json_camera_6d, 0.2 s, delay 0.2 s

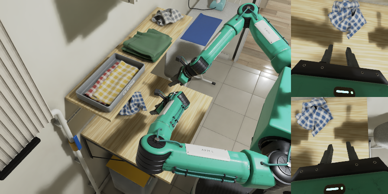R 150 -86 1338, -58 35 74, 33 -72 60, 38. L 48 66 1216, -50 22 84, 59 -62 52, 38. Base. Camera 1110, -1 -64 -77
{"right": {"position": [0.150, -0.086, 1.338], "rotation": [-0.745, -0.595, -0.302, 0.333, -0.724, 0.604], "gripper": 0.038}, "left": {"position": [0.048, 0.066, 1.216], "rotation": [-0.639, -0.748, -0.181, 0.585, -0.625, 0.517], "gripper": 0.038}, "base": [0.000, 0.000, 0.000]}

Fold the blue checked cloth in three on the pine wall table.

{"right": {"position": [0.149, -0.096, 1.350], "rotation": [-0.752, -0.582, -0.310, 0.312, -0.729, 0.610], "gripper": 0.038}, "left": {"position": [0.052, 0.048, 1.247], "rotation": [-0.687, -0.691, -0.226, 0.490, -0.670, 0.558], "gripper": 0.038}, "base": [0.000, 0.000, 0.000]}
